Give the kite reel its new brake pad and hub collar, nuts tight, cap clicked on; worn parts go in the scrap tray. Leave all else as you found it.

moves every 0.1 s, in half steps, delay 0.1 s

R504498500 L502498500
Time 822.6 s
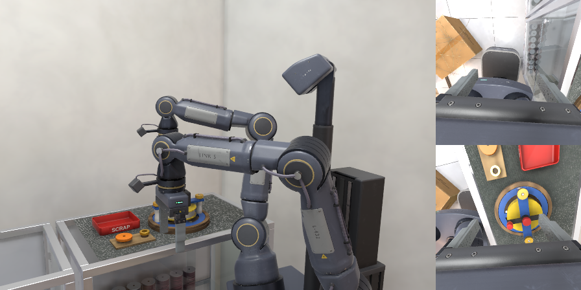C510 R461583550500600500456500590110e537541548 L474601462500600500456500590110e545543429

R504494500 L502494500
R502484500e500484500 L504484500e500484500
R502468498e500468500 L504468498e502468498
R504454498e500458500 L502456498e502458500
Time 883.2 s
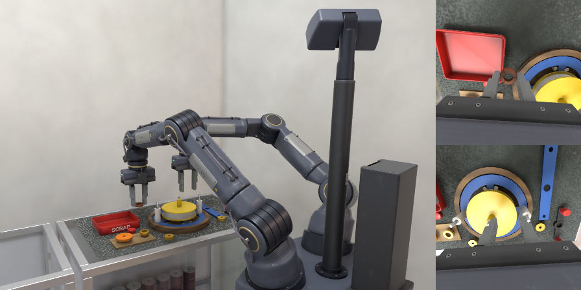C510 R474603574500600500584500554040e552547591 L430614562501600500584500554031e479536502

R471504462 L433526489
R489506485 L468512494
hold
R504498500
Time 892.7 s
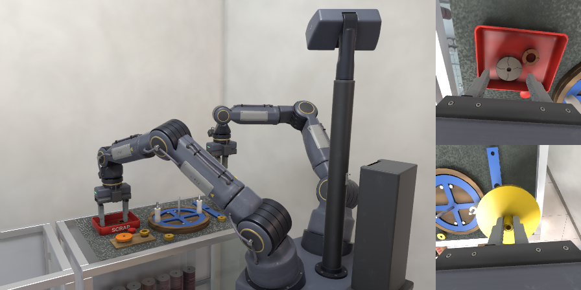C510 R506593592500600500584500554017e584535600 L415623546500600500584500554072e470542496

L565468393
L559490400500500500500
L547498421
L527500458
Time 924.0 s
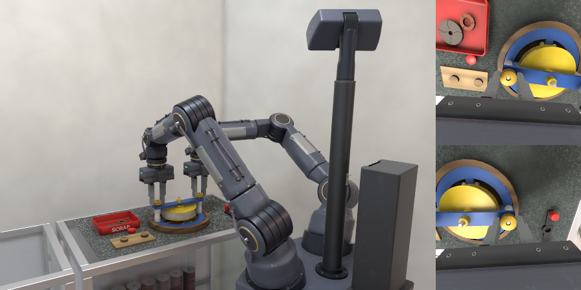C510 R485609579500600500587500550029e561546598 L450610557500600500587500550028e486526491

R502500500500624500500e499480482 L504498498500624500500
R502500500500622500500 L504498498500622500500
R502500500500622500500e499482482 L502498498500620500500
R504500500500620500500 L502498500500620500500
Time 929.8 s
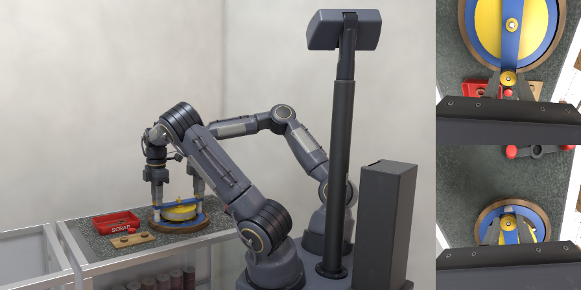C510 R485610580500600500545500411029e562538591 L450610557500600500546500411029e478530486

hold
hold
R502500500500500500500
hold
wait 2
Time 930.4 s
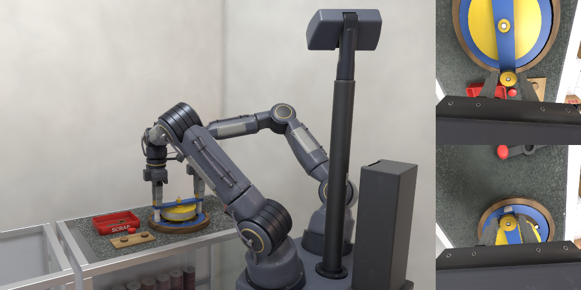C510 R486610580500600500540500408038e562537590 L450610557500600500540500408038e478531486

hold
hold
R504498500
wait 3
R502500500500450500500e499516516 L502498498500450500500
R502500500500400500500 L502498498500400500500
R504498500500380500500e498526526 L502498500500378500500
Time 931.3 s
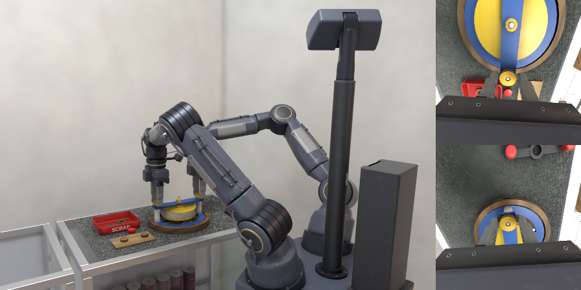C510 R486610580500600500561500421038e562538591 L450610557500600500561500420038e479530486

R502498498500378500500 L502498500500378500500
R502500498500378500500 L502498500500378500500
R502498500500376500500e497526520 L502498500500378500500
R504498500500376500500 L502498500500378500500
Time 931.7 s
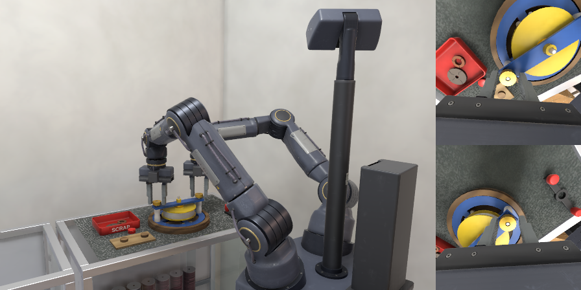C510 R486610579500600500600500497038e562543596 L450610557500600500600500497038e483528489

R502500500500376500500e495528520 L502498498500376500500
R502498498500380500500 L504498498500378500500
R502498498500378500500e495528516 L502498498500378500500e513496513
R502498498500380500500 L502500500500380500500
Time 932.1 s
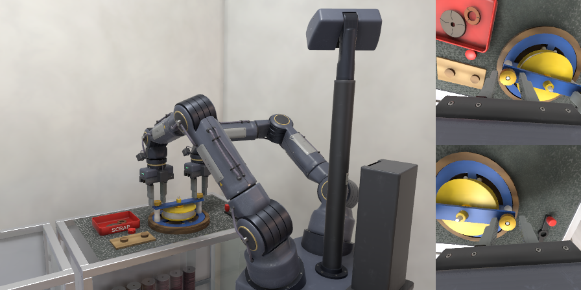C510 R486610580500600500564500577038e561548600 L450610557500600500564500577038e487525492

R502500500500378500500e493530517 L502500500500378500500
R502498500500378500500 L502498500500378500500
R502500500500380500500 L502498498500378500500
R502498498500378500500e493526511 L502498498500378500500
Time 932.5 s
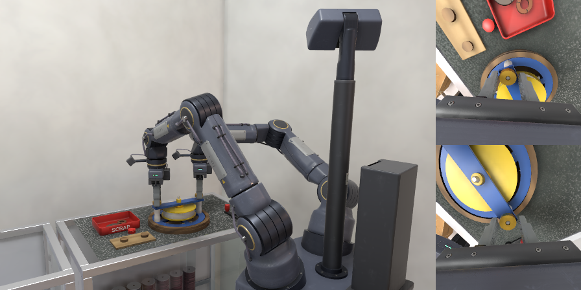C510 R486610580500600500481500598038e560553603 L450610557500600500481500598038e491524495

R502498498500376500500 L502498498500378500500
R502500500500376500500e493526511 L502498500500376500500
R502500498500378502500 L502498498500378500500
R502500498500378502500e495524508 L502500498500378500500
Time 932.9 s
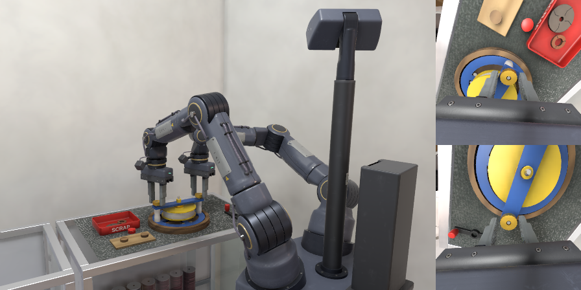C510 R486610580500600500412500547038e559558605 L450610557500600500412500547038e496523499

R502498498502384500462 L502500498500384500462
R502498500502428500500 L502498500500428500500
R502498498500480500500 L502498498500480500500
R502500498500542500500e500500500 L502498498500544500500
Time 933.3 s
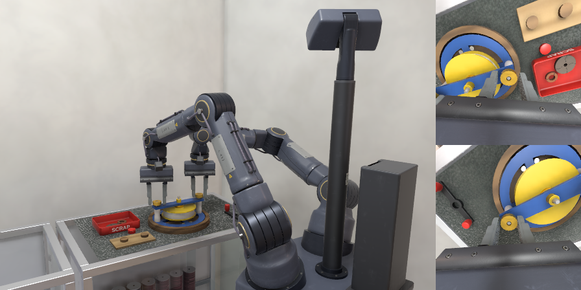C510 R486610580500600500401500483029e558561606 L450610557500600500402500483038e500523503

R504500500500594500500 L502498498500594502500
R502500500500620500500e504484494 L502498500500620500500
R502500500500622500500 L502498500500622500500
R502500500500624500500e503482492 L502498500500624500500
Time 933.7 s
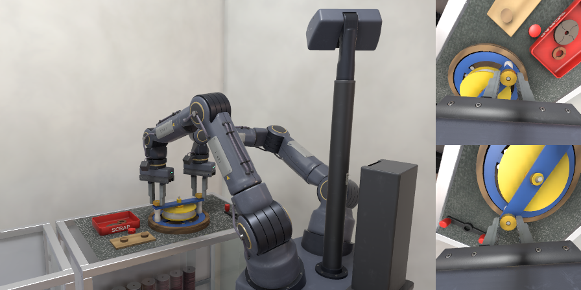C510 R486610580500600500412500547029e559559606 L450610557500600500412500547028e497523500

R502500500500624500500 L502498500500622500500
R502500500500622500500e501480490 L502498500502622500500
R502500500500624500500 L502498498500624500500
R502500500500622500500e501482490 L502498498500622500500
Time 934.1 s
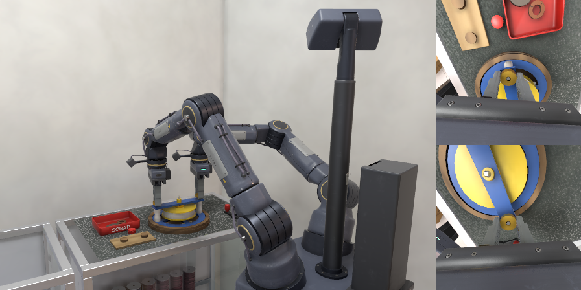C510 R486610579500600500481500598029e560554604 L450610557500600500482500598028e492524496

R502500500500624500500 L502498498500624500500
R502500500500622500500 L502498498500620500500
R502500500500624500500e501480486 L502498498500622500500
R502500500500622500500 L502498498500622500500
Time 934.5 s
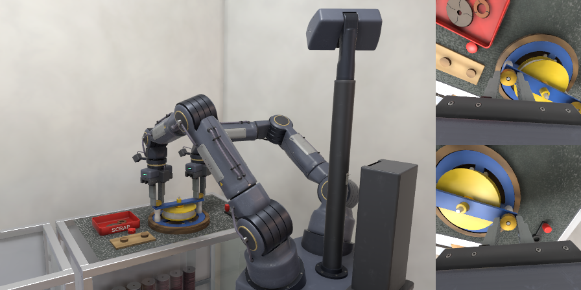C510 R486610579500600500565500576029e561549601 L450610557500600500565500576028e488525493

R504500500500624500500 L502498500500624500500
R504500500500624500500e503480484 L502498500500624500500
R504500500500622500500 L502498500500622500500
R504500500500620500500e501482484 L502498498500620500500
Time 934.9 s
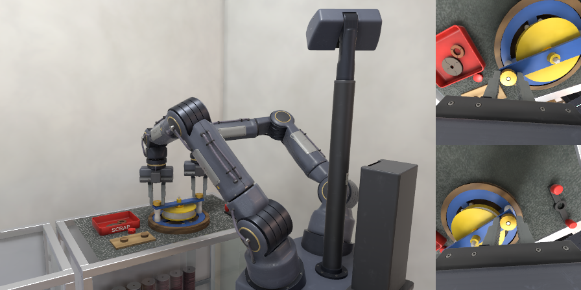C510 R486610579500600500600500496029e562544597 L450610557500600500600500496028e483527490

R504500500500624500500 L502498498500624500500
R504500500500624500500 L502498498500624500500
R504500500500614500510e499482480 L502498498500614500510
R504500500500574500500 L502498498500574500500
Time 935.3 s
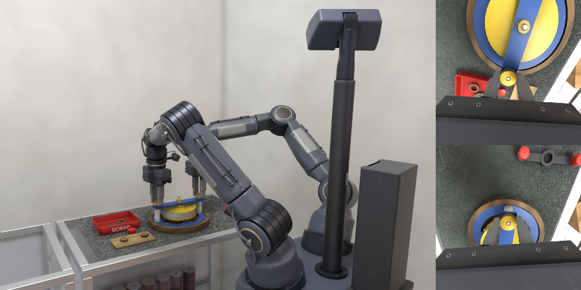C510 R485610579500600500560500420029e562539593 L450610557500600500560500420028e479530487

R504500500500530500500 L502498498500530500500
hold
hold
hold
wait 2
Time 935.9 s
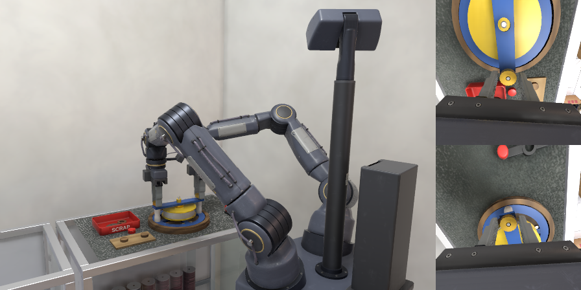C510 R486610580500600500540500409039e562538591 L450610557500600500540500408038e478531486

R502498500500450500500 L504500500500450500500
R502498500502402500500e495522520 L504500500500400500500
R504498500502380500500 L502498500500380500500
R504500500500376500500 L502498500500378500500
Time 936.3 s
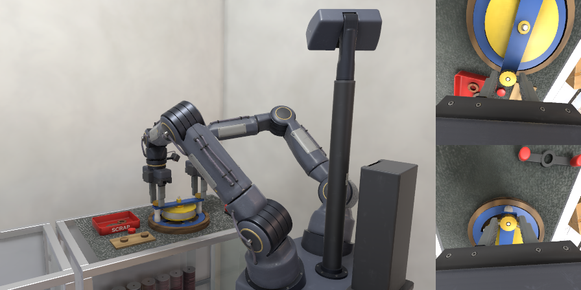C510 R486610580500600500576500435039e562540593 L450610557500600500577500436038e479530487

R502500498500378500500e496526522 L502496500500378500500
R502498500500378500500 L502498500500376500500
R502498500500376500500 L502498500500376500500
R502498500500376500500e493528519 L502498498500376500500e513496513
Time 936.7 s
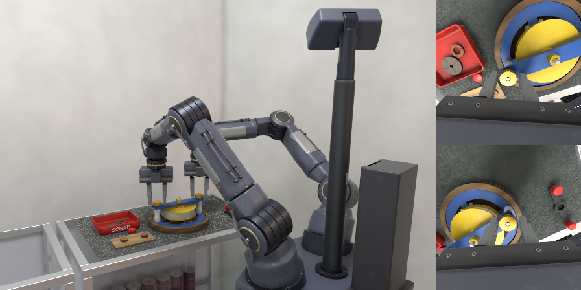C510 R486610580500600500598500520039e562544597 L450610557500600500598500520038e484527490

R502500498500378500500 L502498498500378500500
R502500498500376500500e493530517 L502500498500376500500
R504498498500378500500 L504498500500378500500
R504498500502378500500e493528515 L504498500500378500500
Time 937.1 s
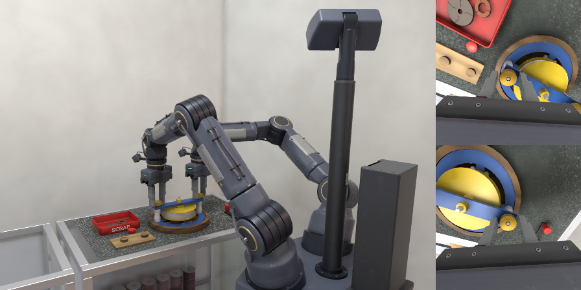C510 R486610580500600500545500589039e561550601 L450610557500600500545500589038e487526492

R502498500502378500500 L502498500500380500500
R502500500500378500500 L502500498500378500500
R502500498500380500500e493526513 L502498498500378500500
R502500498500376500500 L502498498500376500500
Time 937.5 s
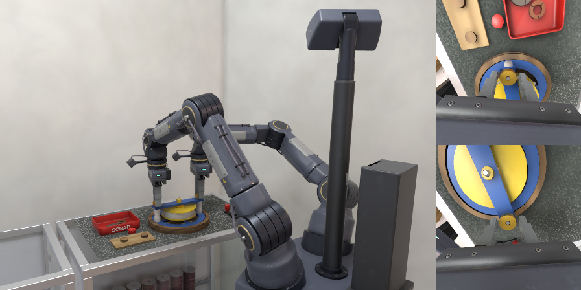C510 R486610580500600500459500591039e560554604 L450610557500600500459500591038e492524496

R502500500500378500500e493524509 L500498500500380500500
R502498498500378500500 L502500498500380500500
R502498498500378500500e492524507 L502498498500378500500
R502498498500386502462 L502498498500386500462
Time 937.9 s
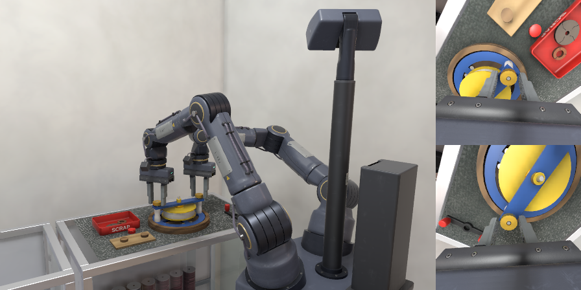C510 R486610580500600500403500525039e559559606 L450610557500600500403500526038e497523500

R502500500500426502500 L502498500500426500500
R502498500500478500500 L502500500500478500500
R502498498500544500500e496500498 L502500498500544500500
R502498498502594500500 L502500498500596500500
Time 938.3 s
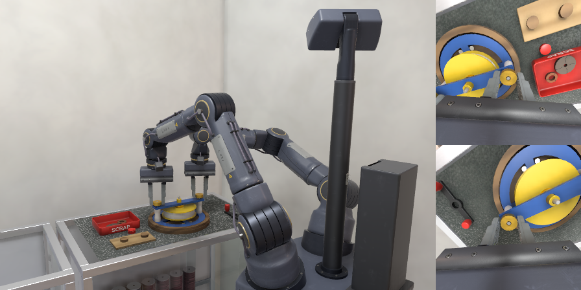C510 R486610580500600499401500487030e559562607 L450610557500600500401500487029e500523503

R504498498500618500500e504482494 L502500498500618500500
R502498498500626500500 L502500498500624500500
R502500500500624500500e501480490 L502500498500624500500
R502500500500624500500 L502500498500624500500
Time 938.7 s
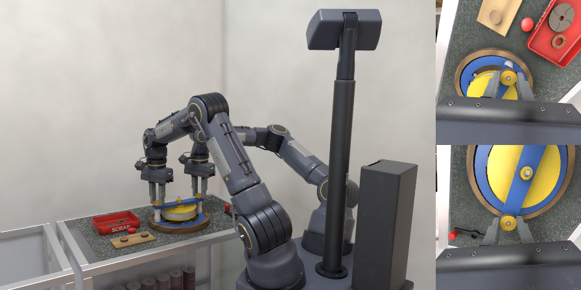C510 R486610580500600500425500566029e559558605 L450610557500600500424500565029e496523499

R502500500500624500500e501482490 L502500498500624500500
R502500500500624500500 L502500498502624500500
R502500500500622500500e501480488 L502500498502622500500
R502500500500622500500 L500500500500622500500
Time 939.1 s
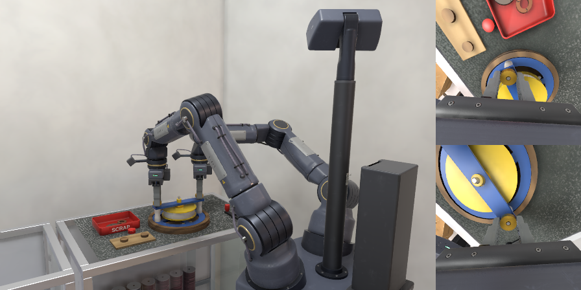C510 R486610579500600500504500600029e560553603 L450610557500600500504500600029e491524495

R502500500500622500500e501480488 L502500500500622500500
R502500500500624500500 L502500500500622500500
R502500502500624500500 L502500500500624500500
R502500502500624500500e503480486 L502500500500624500500
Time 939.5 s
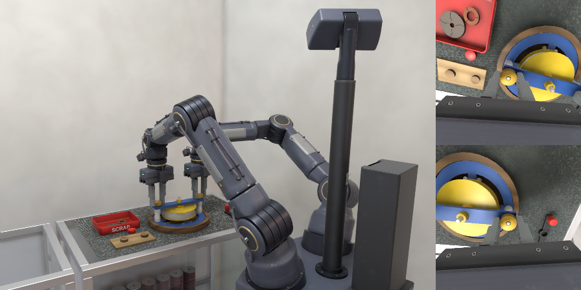C510 R486610579500600500580500560029e561548600 L450610557500600500580500560029e486526492

R502500502500624500500 L502500500500624500500
R502500500500622500500e503482484 L502500500500620500500
R504500500500622500500 L502500500500620500500
R504500500500622500500 L502500500500624500500
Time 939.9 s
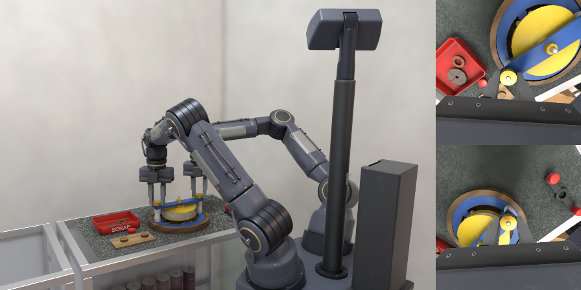C510 R485610579500600500597500474029e561543596 L450610557500600500597500475029e482528489

R504500500500624500500e501480482 L504500500500624500500
R504500500500616500510 L504500500500616500510
R504500500500572500509 L504500500500572500509
R504500500500530500500 L504500500500530500500
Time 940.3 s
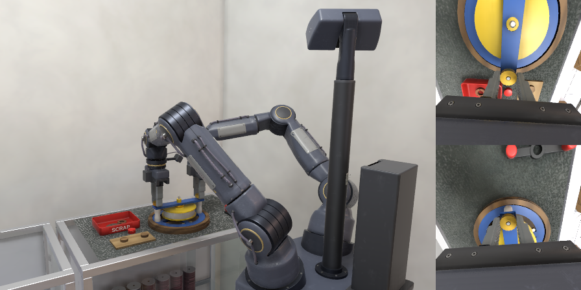C510 R485610579500600500546500411029e562539592 L450610557500600500546500411029e478531486

hold
hold
hold
L502498498500500500500
hold
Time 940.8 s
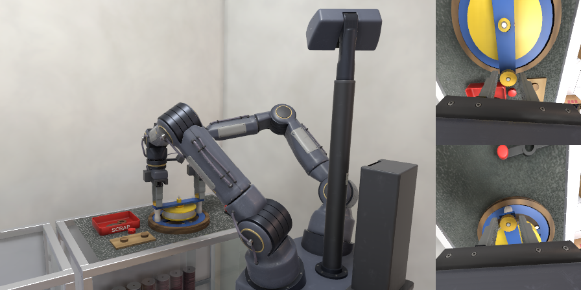C510 R486611580500600500540500408038e562538591 L450611557500600500540500408038e478531486

hold
L502498500
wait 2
R502498500500450500500 L502498500500450500500
R502498500500400500500e497522520 L502498500500400500500
R504498500500382500500 L502498500500382500500
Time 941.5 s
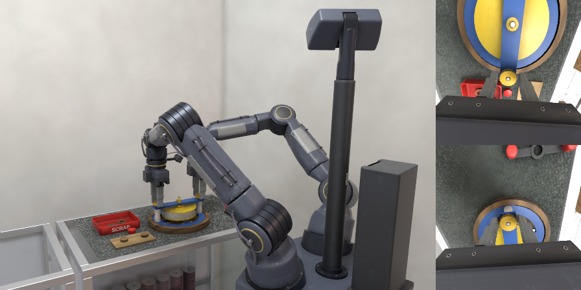C510 R485610580500600500561500421038e562538592 L450611557500600500561500421038e478531487

R504500500500378500500e498528524 L502498498500378500500
R502498498500376500500 L502498498500376500500
R502498500500376500500e496528522 L502498500500376500500
R502500500500378500500 L502498500500378500500
